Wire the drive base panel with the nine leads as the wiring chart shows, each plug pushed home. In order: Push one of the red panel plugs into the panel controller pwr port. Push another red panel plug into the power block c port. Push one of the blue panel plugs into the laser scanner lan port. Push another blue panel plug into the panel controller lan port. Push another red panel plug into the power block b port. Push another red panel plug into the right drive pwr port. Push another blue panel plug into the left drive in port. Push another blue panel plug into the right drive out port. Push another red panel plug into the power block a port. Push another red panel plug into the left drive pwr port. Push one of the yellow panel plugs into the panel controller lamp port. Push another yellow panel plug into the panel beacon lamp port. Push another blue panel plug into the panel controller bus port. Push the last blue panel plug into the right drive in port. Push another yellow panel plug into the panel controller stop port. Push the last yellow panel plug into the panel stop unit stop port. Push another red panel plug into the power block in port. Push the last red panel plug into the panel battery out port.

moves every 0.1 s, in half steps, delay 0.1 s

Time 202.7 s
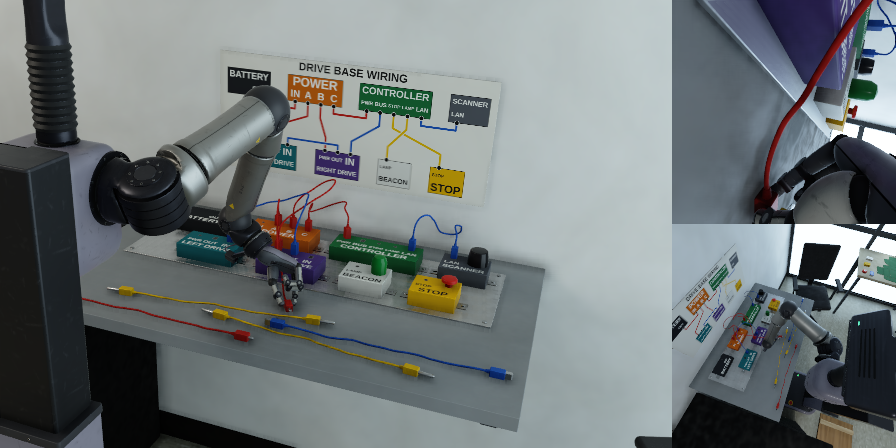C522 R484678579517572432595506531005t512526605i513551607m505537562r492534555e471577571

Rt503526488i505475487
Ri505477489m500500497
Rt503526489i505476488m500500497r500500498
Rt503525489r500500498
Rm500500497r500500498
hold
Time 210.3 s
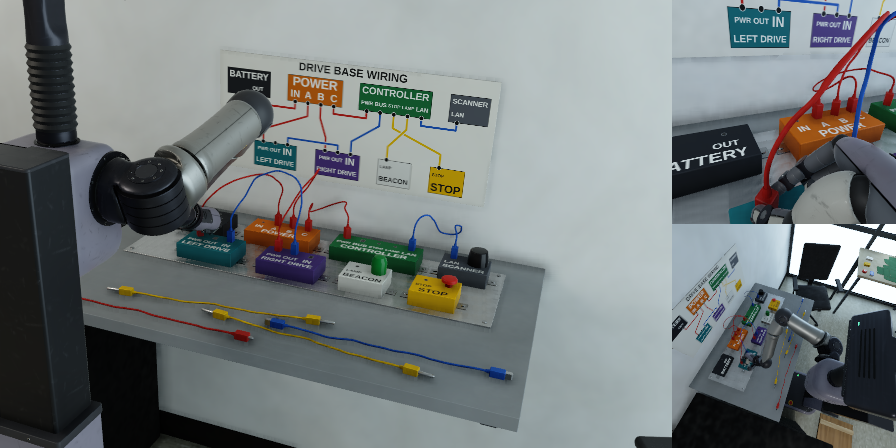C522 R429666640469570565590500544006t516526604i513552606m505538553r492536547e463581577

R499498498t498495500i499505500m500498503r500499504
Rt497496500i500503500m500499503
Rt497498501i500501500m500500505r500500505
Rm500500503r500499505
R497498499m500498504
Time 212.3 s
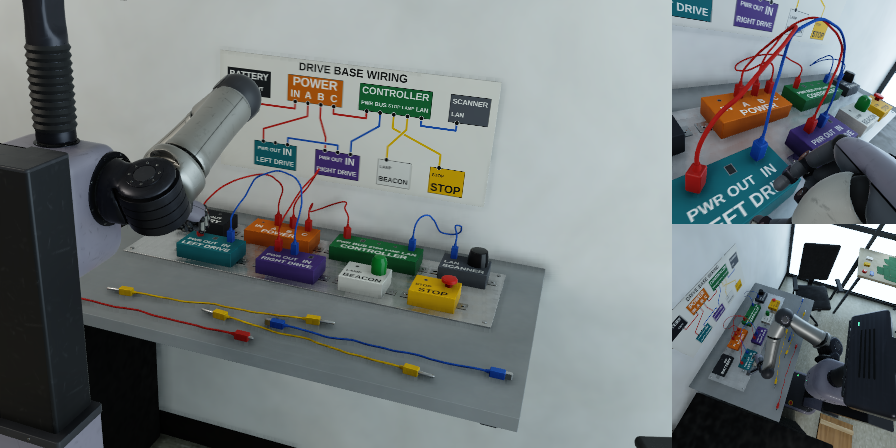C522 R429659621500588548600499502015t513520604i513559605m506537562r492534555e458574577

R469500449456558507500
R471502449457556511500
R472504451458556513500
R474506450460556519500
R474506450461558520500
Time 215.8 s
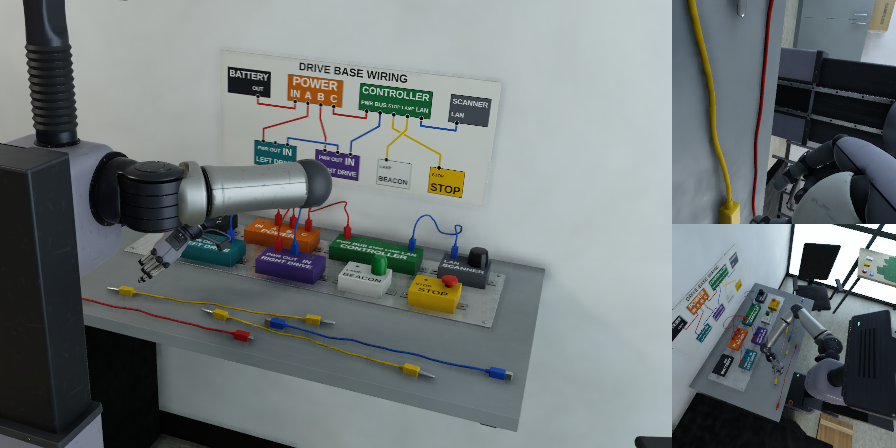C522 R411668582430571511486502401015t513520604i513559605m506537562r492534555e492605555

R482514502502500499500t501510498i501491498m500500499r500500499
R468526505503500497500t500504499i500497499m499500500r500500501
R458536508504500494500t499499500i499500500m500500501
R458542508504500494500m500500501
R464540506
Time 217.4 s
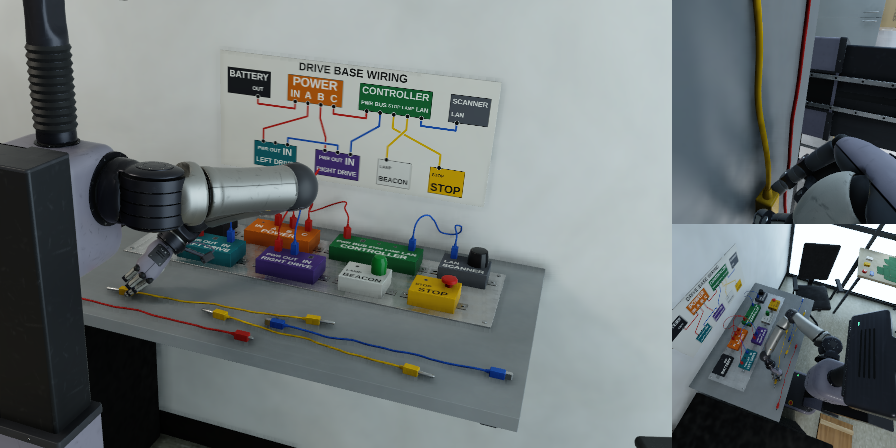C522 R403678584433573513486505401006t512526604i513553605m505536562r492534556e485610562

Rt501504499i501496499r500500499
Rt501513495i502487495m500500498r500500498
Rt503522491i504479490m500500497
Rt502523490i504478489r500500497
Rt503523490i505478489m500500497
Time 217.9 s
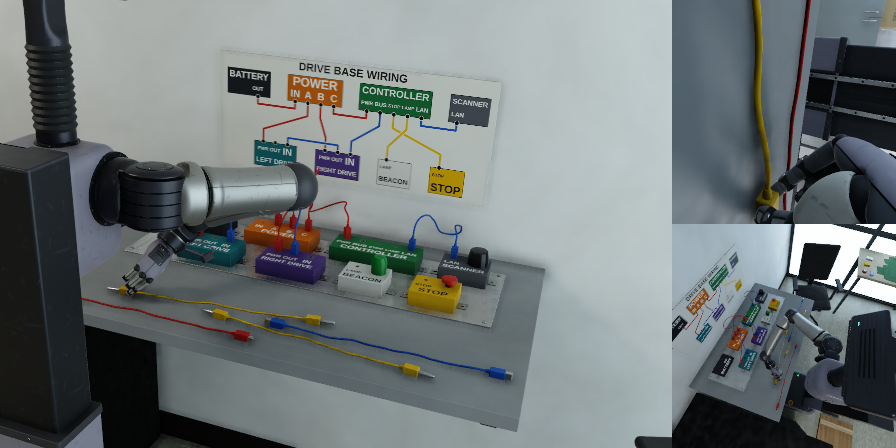C522 R403678584433573513486505401002t513528604i513550605m505537560r492534554e485610562

Ri504478490m500500497r500500498
Rr500500498
Rm500500497r500500498
hold
Rm500500497r500500498
hold
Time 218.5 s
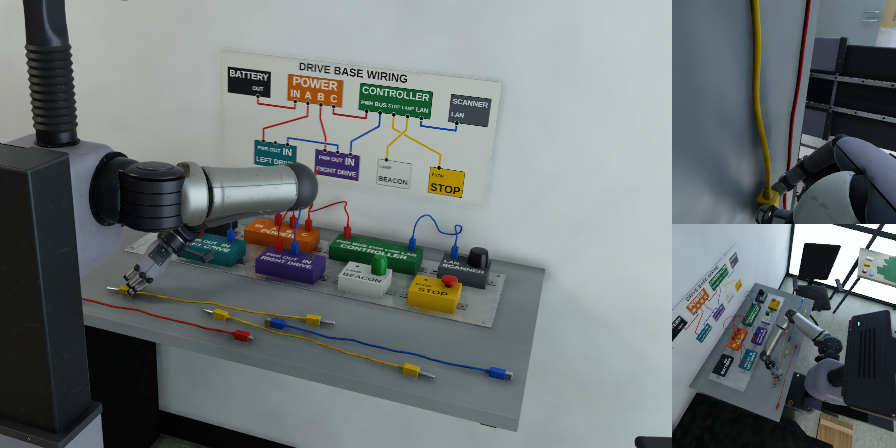C522 R403678584433573513486505401002t512529604i513550605m506537555r492534550e485610562

hold
R500494500m500501498r500501498
R503486501
R511472502499498498500
R523462505498496494500
R544450510498492488500r500501499
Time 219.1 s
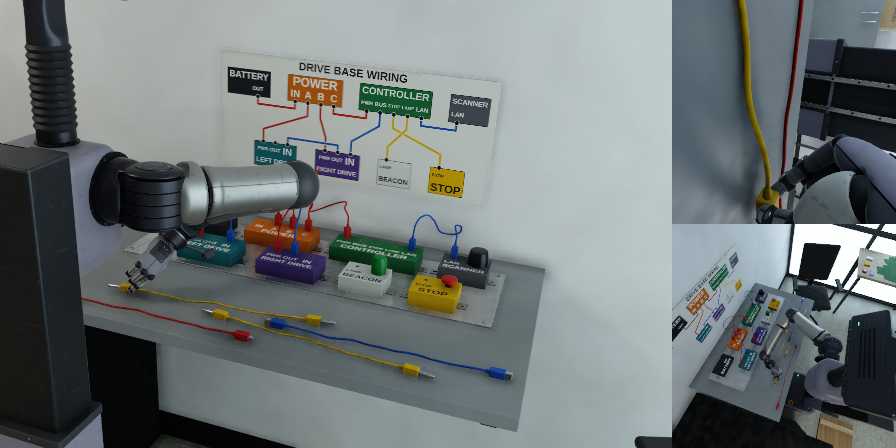C522 R404676584433573513486505401002t512529604i513550605m506538553r492535547e486609562

R567442514497488480500e515458484
R597438521498480471500
R620438527497476463500
R639438531497472456500
R647438532498470452500
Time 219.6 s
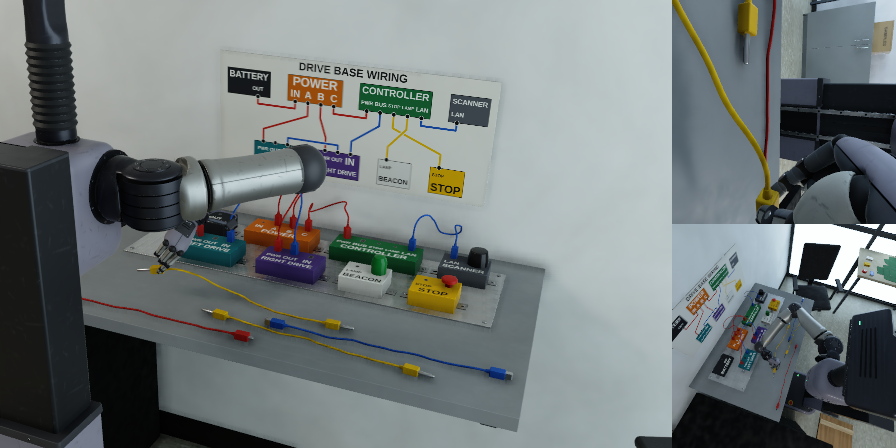C522 R421665587445583505498505400002t512529604i513550605m506538553r492536547e489600559

R654440532501470449500
R656440533503468448500
R656442533505468447500
R656444533506468447500e490436489
R658450531509470448500e483424489
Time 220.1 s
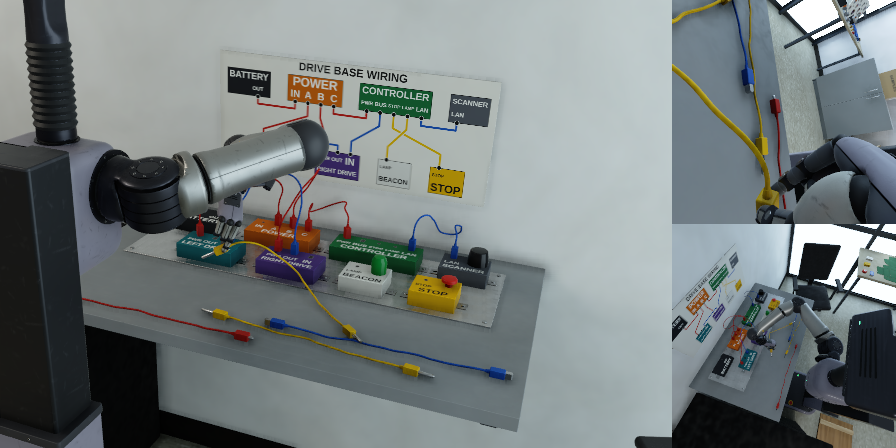C522 R456653595478598499523504403002t512529604i513550605m506538553r492536547e489586556

R659456530511470447500e477418489
R662462531513468448500e482432485
R664468531516468450500
R666474530519468451500
R666480530521468452500
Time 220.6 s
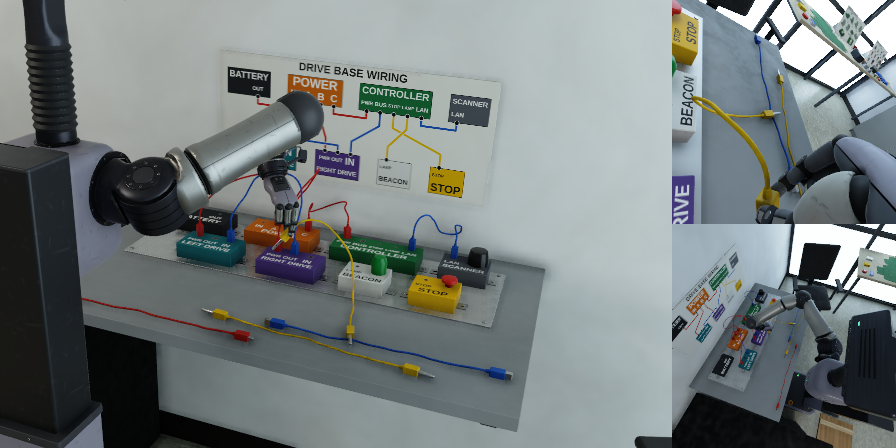C522 R486647601508600506541502409002t512529604i513550605m506538553r492536547e486575554

R663484535523468451500
R660488543526468453500
R648492558528468454500
R637500574531468455500
R623510594532468459500
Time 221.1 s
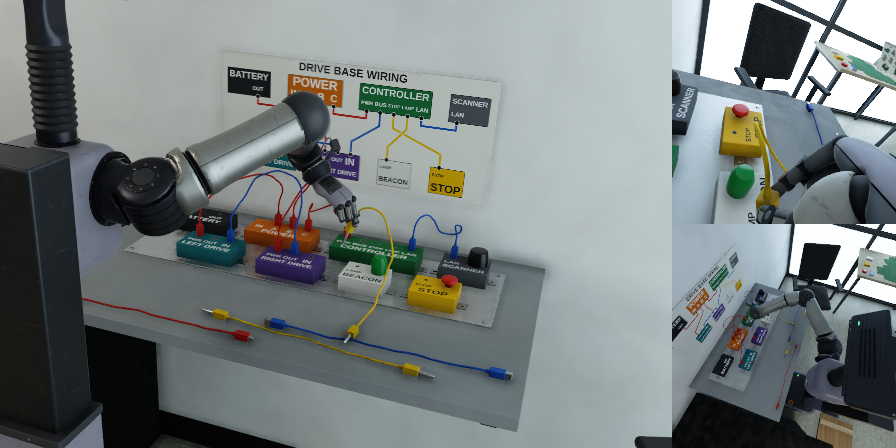C522 R518644610534590527559501420002t512529604i513550605m506538553r492536547e489574550

R607520608531470461500
R590532610527472467500
R573542603524476472500
R556546584519482481500
R538546565512488487500
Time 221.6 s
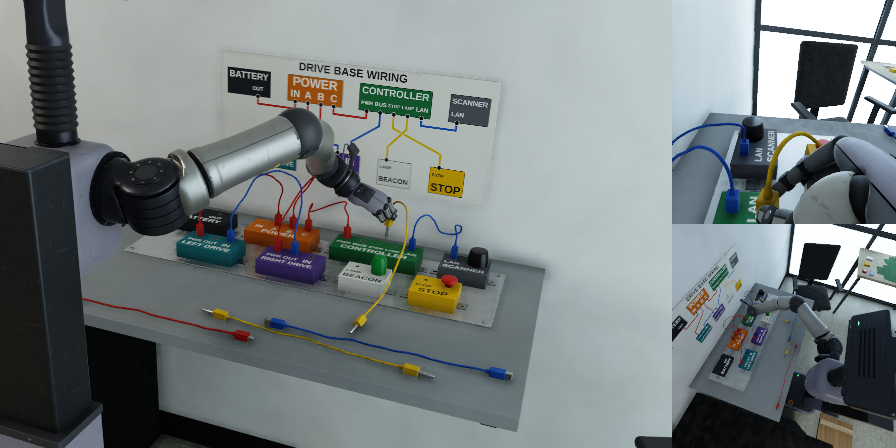C522 R538649631546574549573500431002t512529604i513550605m506538553r492536547e486584559

R524536543508492493500
R511526526
R504516511
hold
hold
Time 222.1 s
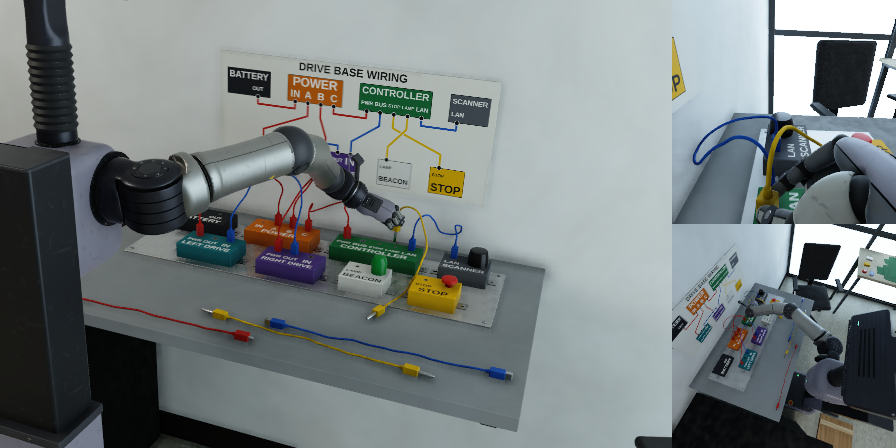C522 R543656638547570554576500434002t512529604i513550605m506538553r492536547e482594566

hold
hold
R499502496501500497500
R497508492502500495500
R497514492
R496518495
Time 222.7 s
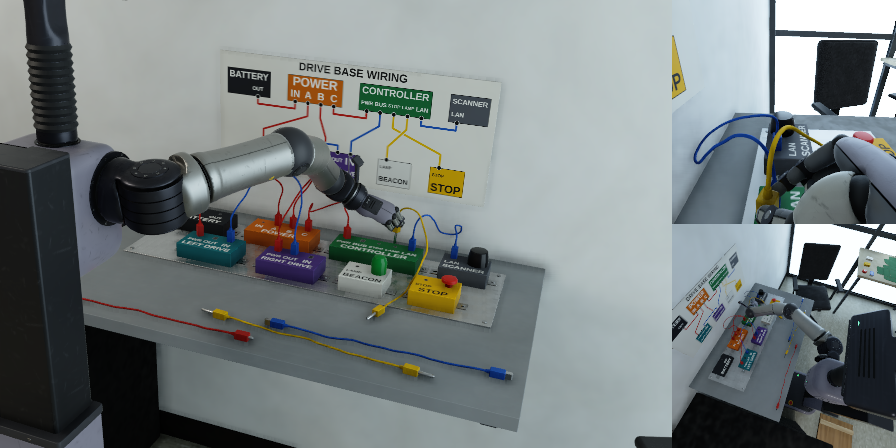C522 R543657638547569555576500435002t512529604i513550605m506538553r492536547e482594566

R497520497
R497518499
R497514499
hold
hold
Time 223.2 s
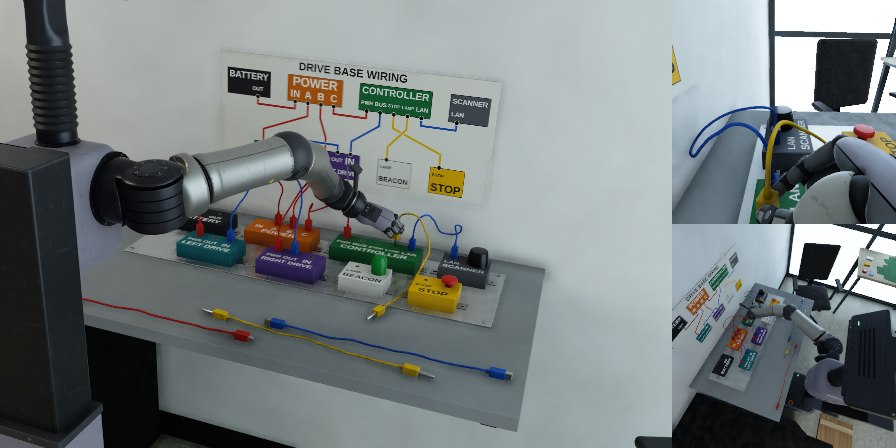C522 R543660638548568555576499435002t512529604i513550605m506538553r492536547e482597567

Rt505522491i505477489
hold
hold
R496506501t504526488i506474486
R496512501i506473486
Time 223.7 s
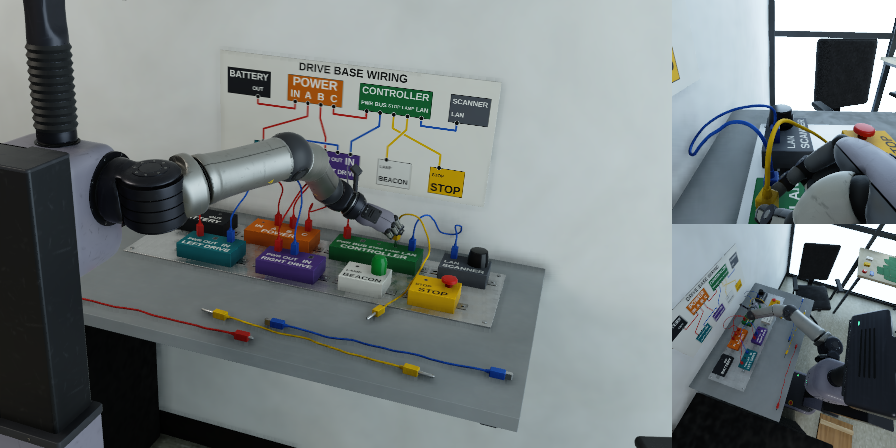C522 R543661637548568555576499435002t513529604i513550605m506538553r492536547e482597567

R494518502t504527487
R494522502500500500500
R495526504
R495526504
R492530503
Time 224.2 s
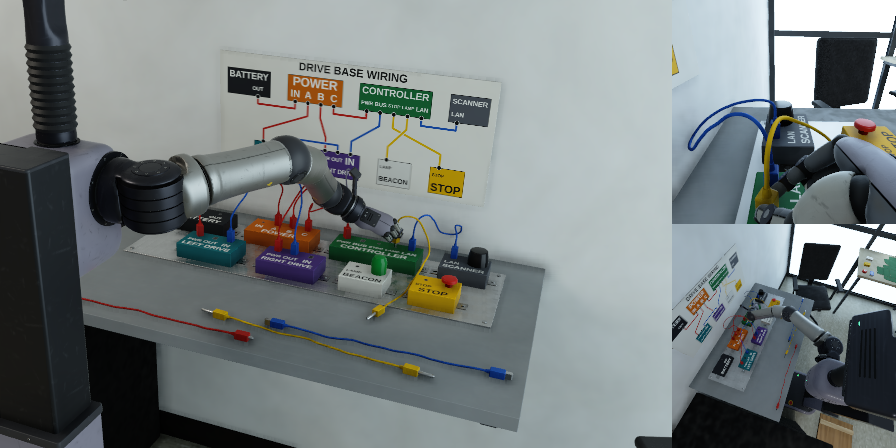C522 R543663638549568555575499434002t514529604i513550605m506538553r492536547e481599568

R493534505
R494538506
R496538506t500526488
R496528506
hold
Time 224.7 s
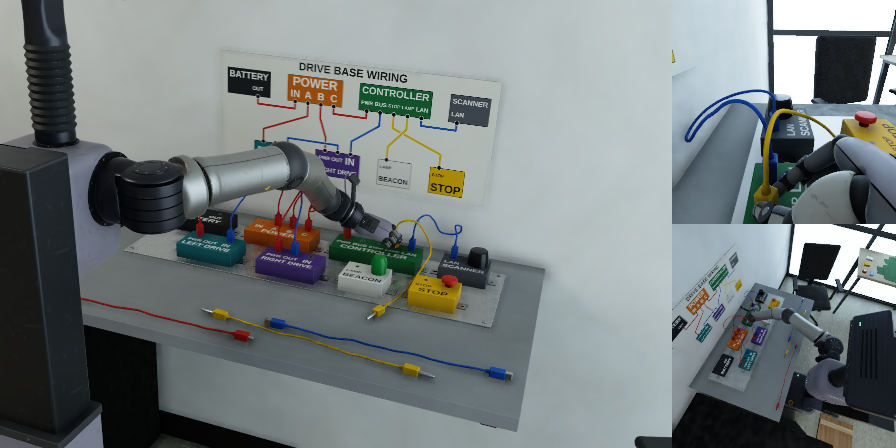C522 R543667637550567555575499434002t516529604i513550605m506538553r492536547e480603569

R497516503
R499510503t500527487
R499508503
R499508503
hold
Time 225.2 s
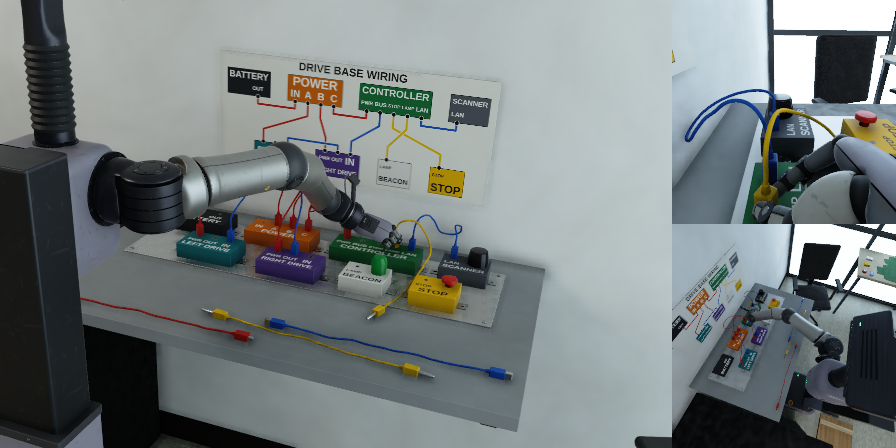C522 R543667637549567555575499434002t516529604i513550605m506538553r492536547e480602568

hold
R499498503
R501490502t500521491i504479490
R501488502t500507498i501492498
Rt501499500i500501500
R500490500t501498500i500502500
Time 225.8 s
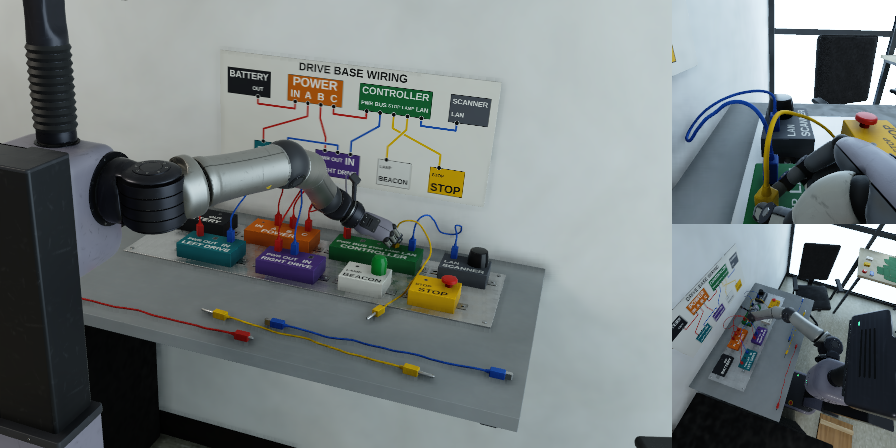C522 R543666638548568555576499435003t515529604i513550605m506538553r492536547e481601568

Rt501497500i500503500
Rt501497500i500502500
Ri500502500
Rt499497500m500499502r500499502
Rt498498500i500501500m500500505r500499504
R497496499t497498500i500501500m500500506r500500505
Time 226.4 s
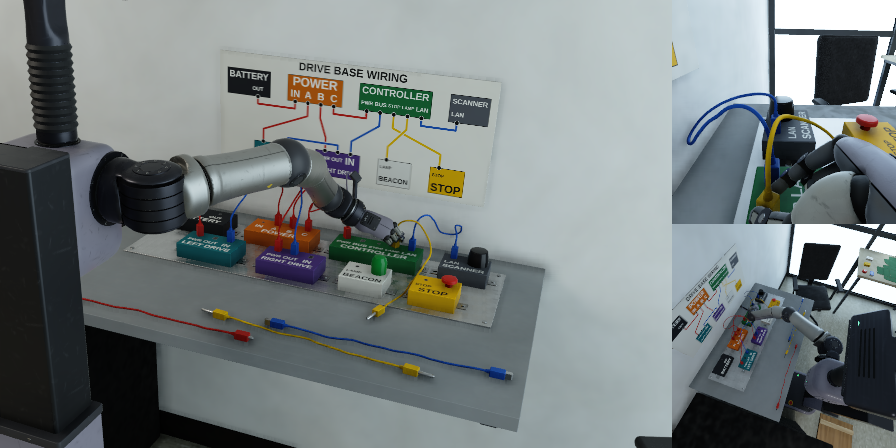C522 R543665638548568555576499435009t516524604i513555605m506538553r492536547e481600568

R497494499i500501500m500500503r500499505
Rm500498504r500499504
R497494497m500499503r500499503
R491500493m500499503r500499502
R481502483501500497500
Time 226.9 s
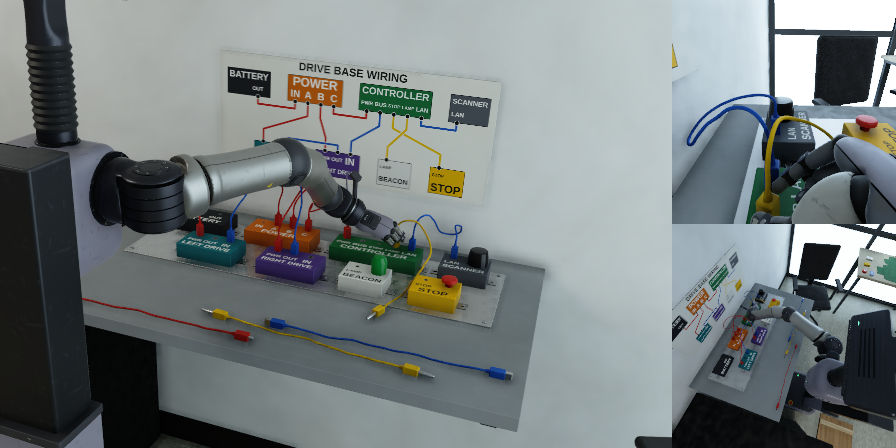C522 R543665638548568555576499435011t513522604i513556605m506536560r492534554e481600568

R470492468m500500502r500500501
R457478452
R442458432m499501501
R427444414
R410440403
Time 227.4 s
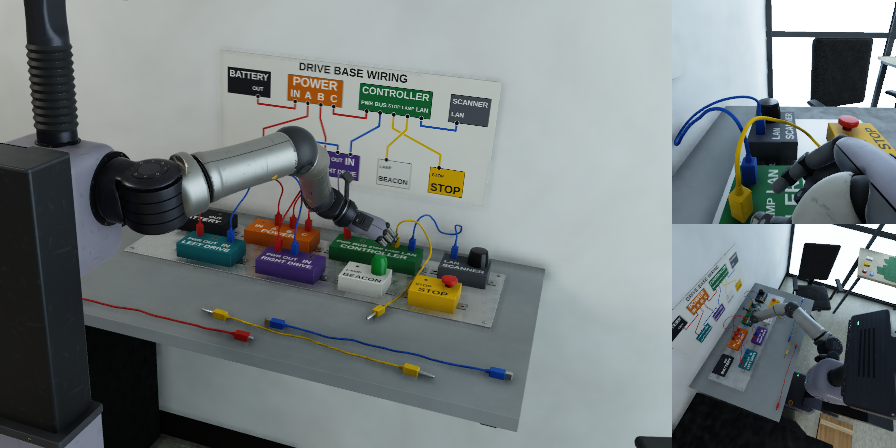C522 R537662631549567555576499435011t513522604i513556605m506536562r492534555e485592563

R393442398
R376456402e516440439
R360470412e507456459
R350482420
R342490425
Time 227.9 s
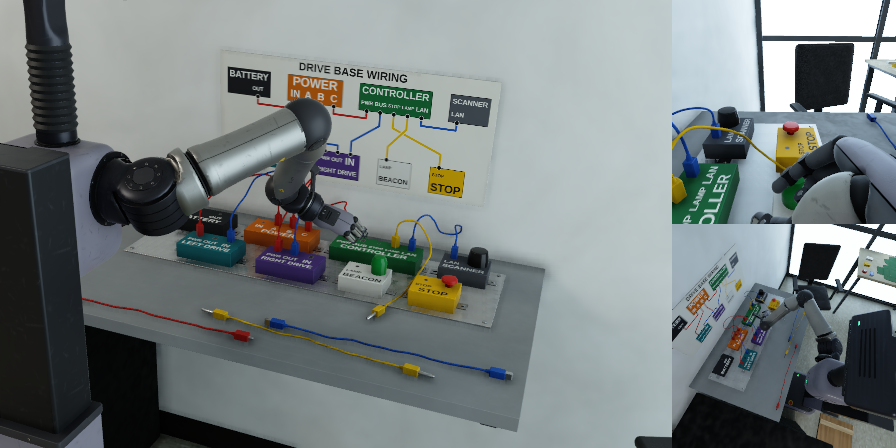C522 R514653610549567556576499435011t513522604i513556605m505537562r492534555e490575549

R338492428
R337492429
R335490431e443482565
R334488434e407460584
R334484434e374450594
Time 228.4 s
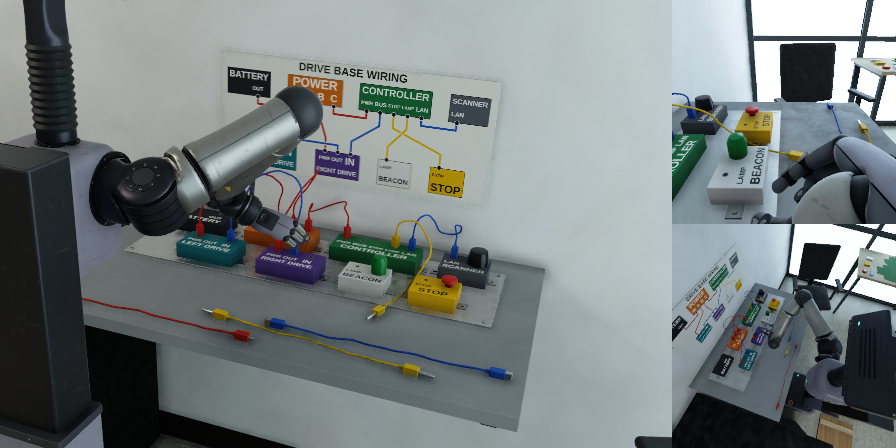C522 R485651598549567556576499435011t513522604i513556605m505537562r492534555e485573555

R334484434e356452590
R334484434e351466581
R336486433e339474568
R344494437e347492559
R355504439e361514552
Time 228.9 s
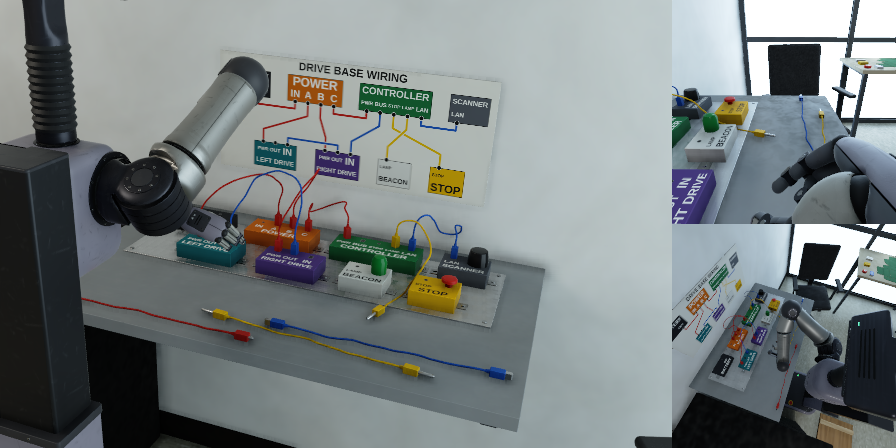C522 R453648585549567556576499435011t513522604i513556605m505537562r492534555e458564571

R373518448e382534544
R395526457
R421528469
R445524477
R467516486
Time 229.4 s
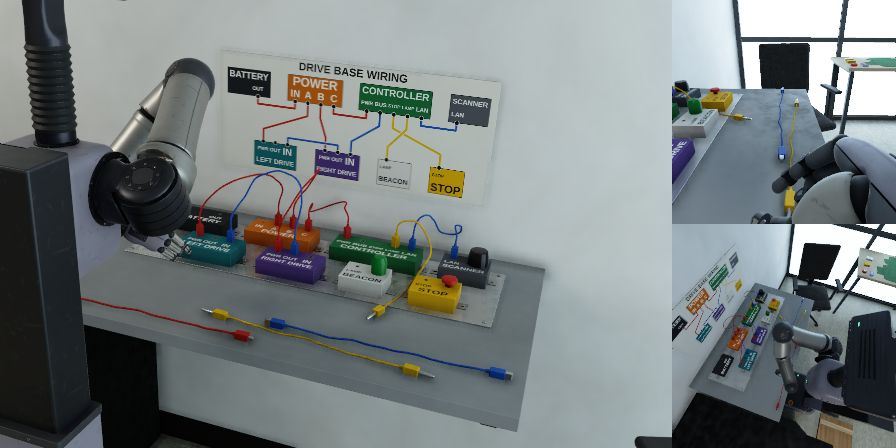C522 R429651576549567556576498435011t513522604i513556605m505537562r492534555e435569580

hold
hold
hold
hold
R511500502497502503500t499497500i499503500
R529500504492504507500
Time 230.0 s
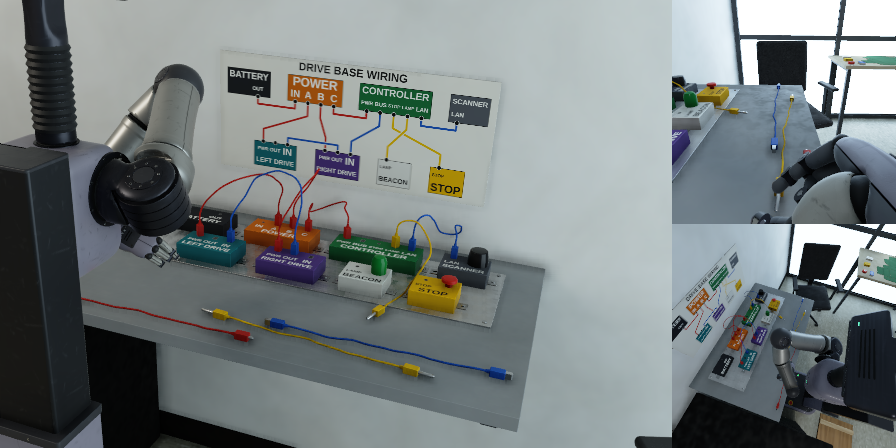C522 R425653574549567556576499435011t513522604i513556605m505537562r492534555e431572581

R560502506486506514500i500502500
R586504510480510522500i500501500
R619506513473514531500
R643506515469516537500
R663508516466516542500
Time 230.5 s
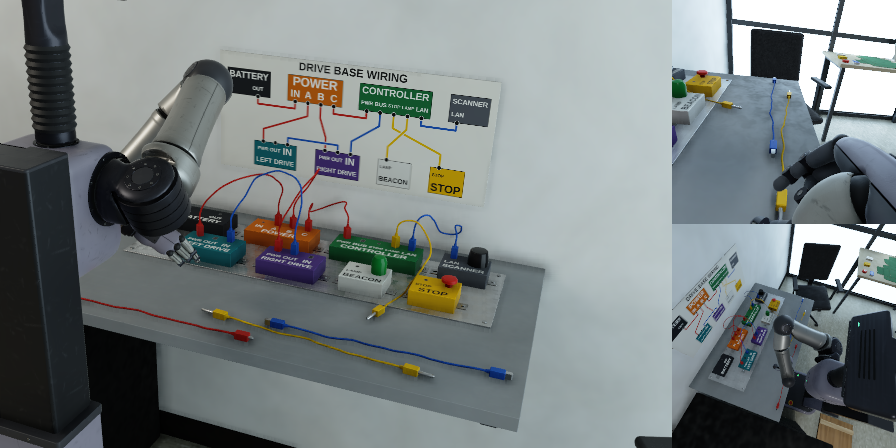C522 R438654575544577546572499431015t513520604i513559605m505537562r492534555e448568577

R670510513466518546500
R675512514467516550500
R677512513469514551500
R679512515471504551500
R679514515473496548500
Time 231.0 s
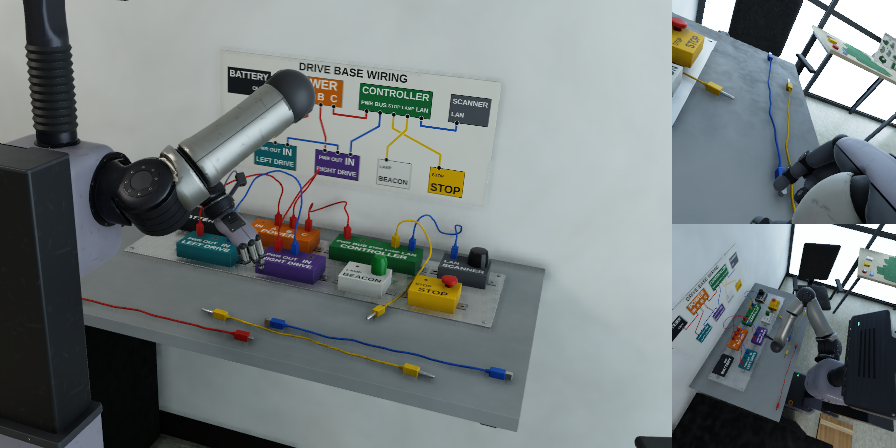C522 R470656578520596521563504422015t513520604i513559605m505537562r492534555e485567549

R679514515472484546500
R680514516473474544500
R677514515472466542500
R673518515470462540500
R662522514469460539500
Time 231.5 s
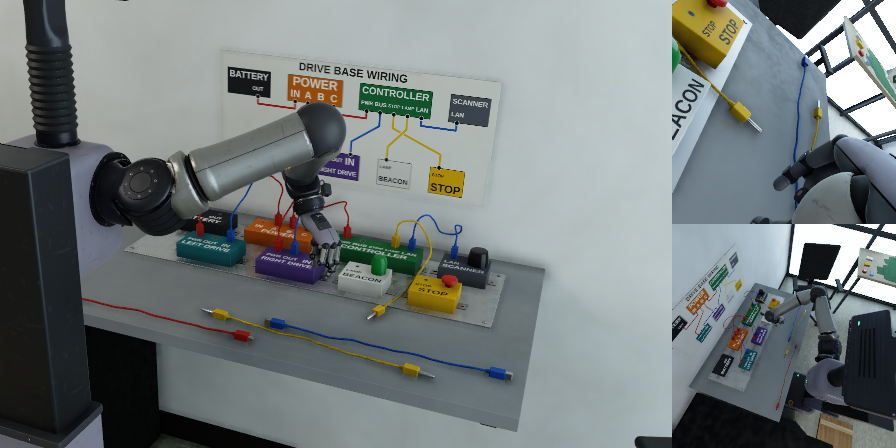C522 R504660581487599501568510428015t513520604i513559605m505537562r492534555e496576533

R646526516469460537500
R621528516471464532500
R593528516475468526500
R564524513481474517500
R539518509487482511500
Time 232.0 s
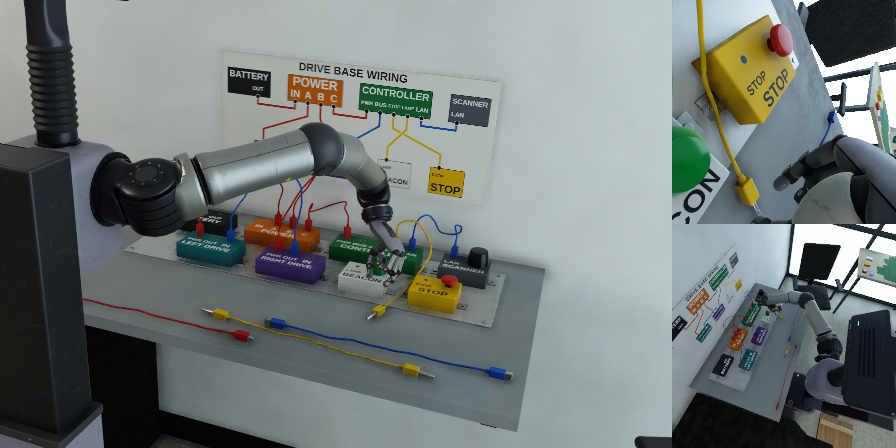C522 R533666583464589473582516445015t513520604i513559605m505537562r492534555e494591550

R519510506492488507500
hold
hold
hold
hold
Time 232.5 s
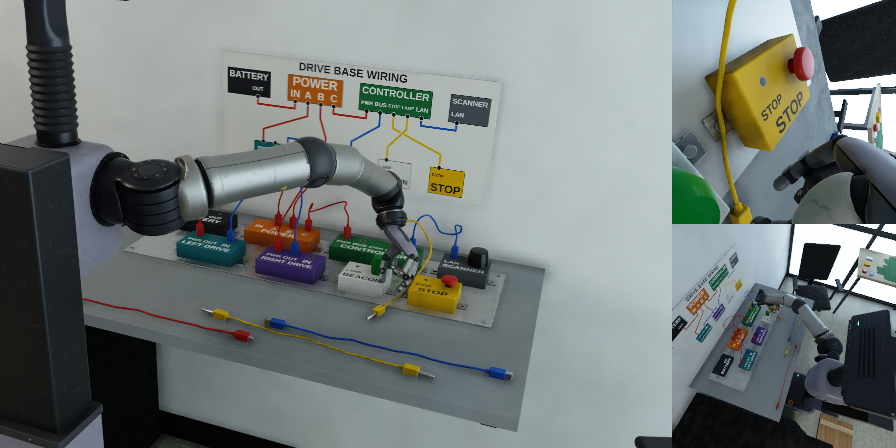C522 R537667584462586466585517450015t513520604i513559605m505537562r492534555e492595553

hold
R492506496499502496500t500493501i500507500
R484516491495502493500
R472528482492502488500
R464538477486502486500
R462542477487502488500
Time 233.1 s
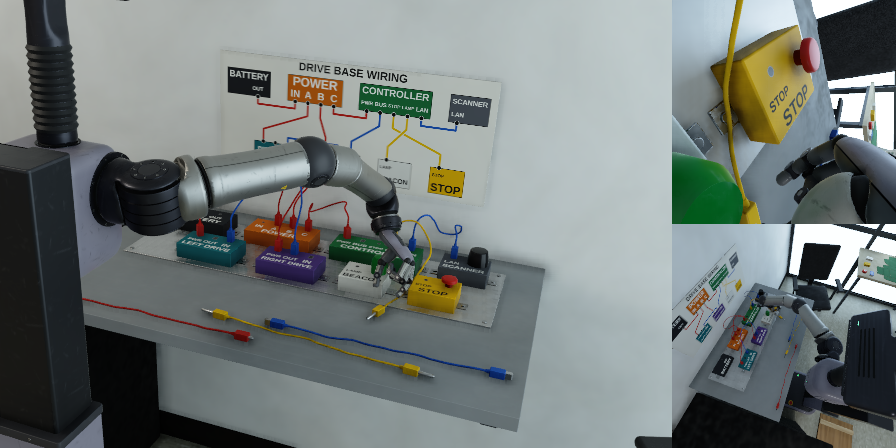C522 R534672582467587463585511448025t512513605i513566605m505537562r492534555e492594553

R467542480490502489500
R478532485
R486522490
R492512494
hold
